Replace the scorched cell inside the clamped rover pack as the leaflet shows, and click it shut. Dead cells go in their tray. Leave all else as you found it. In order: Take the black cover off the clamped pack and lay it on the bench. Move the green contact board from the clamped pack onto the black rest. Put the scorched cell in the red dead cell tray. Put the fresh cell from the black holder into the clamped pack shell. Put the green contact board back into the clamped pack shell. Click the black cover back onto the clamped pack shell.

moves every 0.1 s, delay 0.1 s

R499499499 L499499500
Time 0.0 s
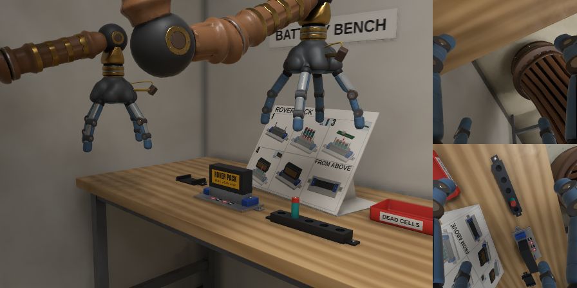C509 R555522486500600500410500543196t500390679i609500679m500609679r391500679e477485425 L428542533500600500590500457195t500610679i610500679m500390679r390500679e346490470

B504498496
B513494485
B524489471
L502501501 B533485459
R503502502 B539482453
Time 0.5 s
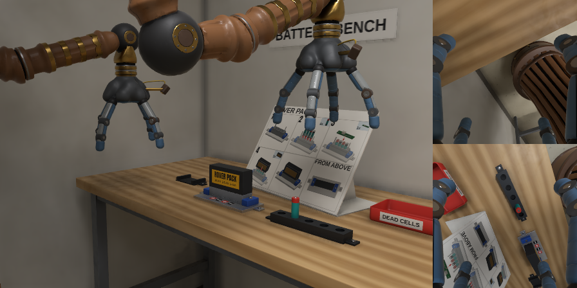C509 R564521479500600500412500548196t500390679i609500679m500609679r391500679e482484424 L441541534500600500588500452195t500610679i610500679m500390679r390500679e354489476

B540481452
B536482456
B528486465
B517492478
B506497491
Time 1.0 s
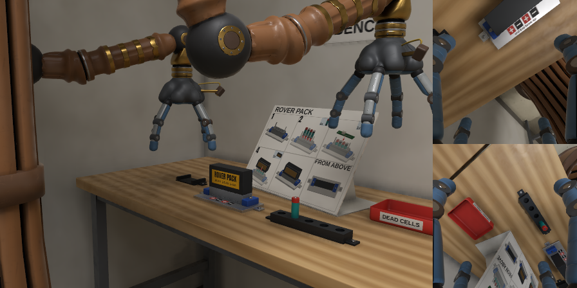C509 R590523463499600500421499561196t500390679i609500679m500609679r391500679e499485420 L477542536499600500579501438195t500610679i610500679m500390679r390500679e381490493

hold
hold
hold
hold
hold
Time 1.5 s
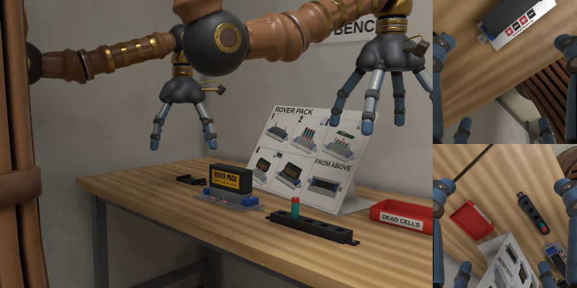C509 R589521461500600500422500562196t500390679i609500679m500609679r391500679e500485420 L476541536500600500578500438195t500610679i610500679m500390679r390500679e383490494

hold
hold
hold
hold
Ri501500500r499500500
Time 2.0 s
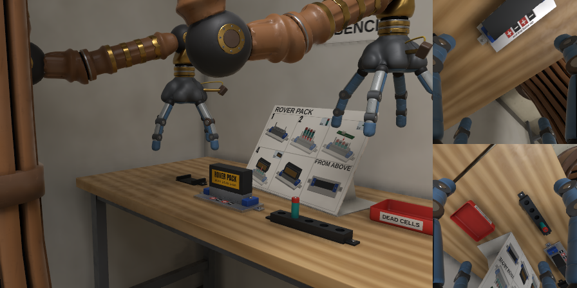C509 R590522462500600500422500562196t500390679i609500679m500609679r391500679e501485420 L477541536500600500578500438195t500610679i610500679m500390679r390500679e383490494

Ri508500497r492500497
Ri521500490r479500490
Ri524500487r476500487
Ri522500486r478500486
Ri516500489r484500489
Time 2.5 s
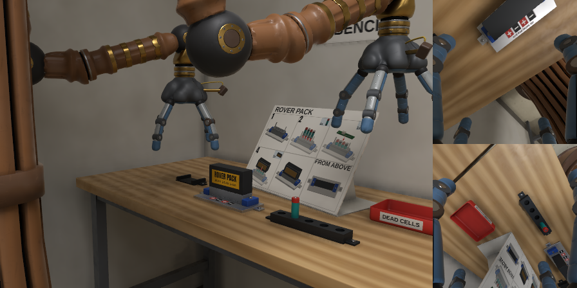C509 R590522462500600500422500562196t500390679i630500669m500609679r370500669e501485420 L477542536500600500578500438195t500610679i610500679m500390679r390500679e383490494

Ri511500492r489500492
Ri507500494r493500494
Ri504500497r496500497
Li501500500r499500500
Li508500497r492500497
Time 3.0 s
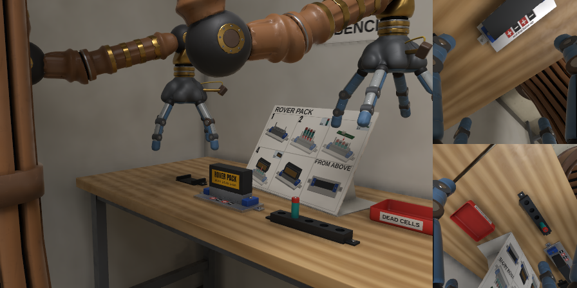C509 R590522462500600500422500562196t500390679i646500658m500609679r354500658e501485420 L477542536500600500578500438195t500610679i610500679m500390679r390500679e383490494

Li520500490r480500490
Li530500483r476500487
Li522500487r478500487
Li515500489r484500489
Li509500493r489500491
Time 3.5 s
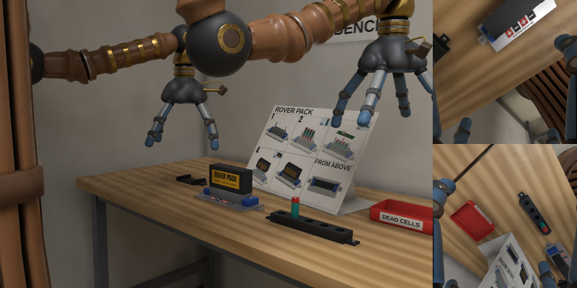C509 R590522462500600500422500562196t500390679i646500658m500609679r354500658e501485420 L477542536500600500578500438195t500610679i639500664m500390679r364500665e383490494

Lr492500494
hold
R498499500500501500500t500504500m500496500 L500499500500501500500t500496500m500504500
R496502500501505500500t500510500m500491500 L502500500500505500500t500491500m500510500
R494505501502509500500t500512500m500488500 L504501499500509500500t500488500m500512500
